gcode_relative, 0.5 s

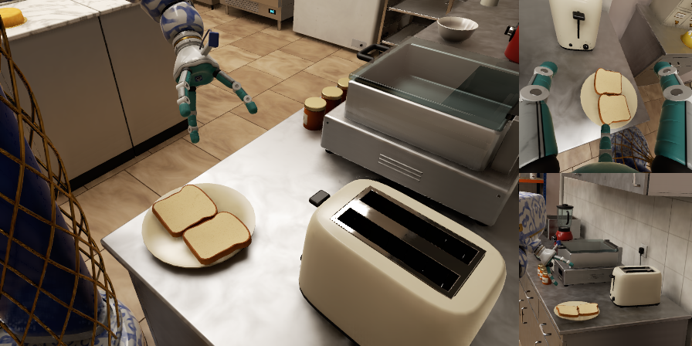R 0 612 204, 78 25 -57, 21 -97 -14, 142, tips 0 -82 147, 71 41 146, -71 41 146. Camera 641 668 606, -76 4 -65, 6 100 0

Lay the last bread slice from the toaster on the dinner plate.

M2
